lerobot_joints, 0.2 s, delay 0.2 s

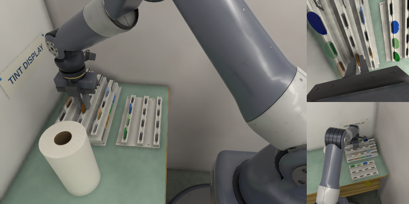R joints 28 59 64 0 57 -117, 555 -265 82, -1 0 -100, -100 1 1, 14. Torso joints 486. Base. Camera 317 182 563, 2 -71 -71, -100 -6 3
{"j1.pos": 28.2, "j2.pos": 58.7, "j3.pos": 64.2, "j4.pos": 0.1, "j5.pos": 57.4, "j6.pos": -117.5, "grip.pos": 13, "t1.pos": 485.6, "forward.pos": 0.0, "left.pos": 0.0, "turn_left.pos": 0.0}

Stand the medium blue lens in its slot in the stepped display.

{"j1.pos": 28.3, "j2.pos": 56.8, "j3.pos": 64.3, "j4.pos": 0.1, "j5.pos": 59.3, "j6.pos": -117.5, "grip.pos": 21, "t1.pos": 485.7, "forward.pos": 0.0, "left.pos": 0.0, "turn_left.pos": 0.0}
